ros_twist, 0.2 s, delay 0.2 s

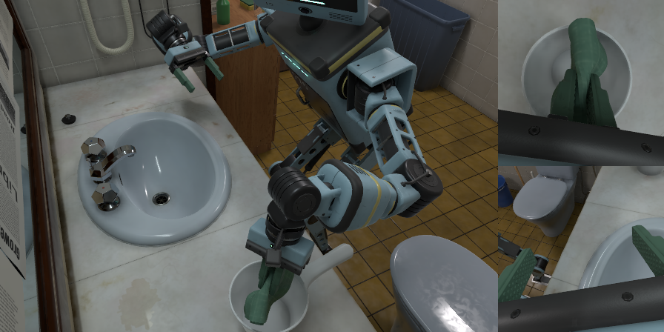R 464 -19 1053, -32 80 -51, 89 44 13, 110. L 565 585 967, 27 19 -94, 55 -83 -1, 14. Camera 760 892 1631, -31 -65 -69, -91 42 1

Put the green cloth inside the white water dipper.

right_twist: {linear: {x: 0.000, y: 0.000, z: 0.000}, angular: {x: 0.00, y: 0.00, z: 0.00}}
right_gripper: {position: 0.110}
left_twist: {linear: {x: 0.000, y: -0.001, z: -0.114}, angular: {x: 0.00, y: 0.00, z: 0.00}}
left_gripper: {position: 0.010}
